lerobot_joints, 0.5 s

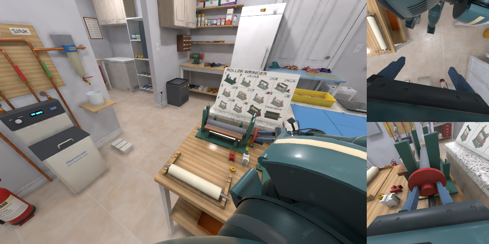R joints 98 114 -134 59 5 72 -120, 236 -674 80, 87 35 -34, 37 -93 1, 44. L joints 153 38 -101 113 -34 98 -106, 260 124 418, 0 0 -100, 0 100 0, 110. Torso joints 384. Base. Head -39 34. Camera 98 -55 510, 64 -51 -57, -62 -78 0
{"right_j1.pos": 98.4, "right_j2.pos": 114.3, "right_j3.pos": -134.4, "right_j4.pos": 59.2, "right_j5.pos": 5.3, "right_j6.pos": 71.7, "right_j7.pos": -119.9, "right_grip.pos": 40, "left_j1.pos": 153.3, "left_j2.pos": 38.0, "left_j3.pos": -101.2, "left_j4.pos": 112.8, "left_j5.pos": -33.6, "left_j6.pos": 98.2, "left_j7.pos": -106.0, "left_grip.pos": 100, "t1.pos": 384.3, "forward.pos": 0.0, "left.pos": 0.0, "turn_left.pos": 0.0, "pan.pos": -38.6, "tilt.pos": 34.5}

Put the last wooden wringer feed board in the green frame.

{"right_j1.pos": 94.2, "right_j2.pos": 116.5, "right_j3.pos": -129.1, "right_j4.pos": 57.7, "right_j5.pos": 4.0, "right_j6.pos": 75.9, "right_j7.pos": -118.3, "right_grip.pos": 40, "left_j1.pos": 153.3, "left_j2.pos": 38.0, "left_j3.pos": -101.2, "left_j4.pos": 112.8, "left_j5.pos": -33.6, "left_j6.pos": 98.2, "left_j7.pos": -106.0, "left_grip.pos": 100, "t1.pos": 384.4, "forward.pos": -0.1, "left.pos": 0.0, "turn_left.pos": 0.0, "pan.pos": -38.6, "tilt.pos": 34.5}
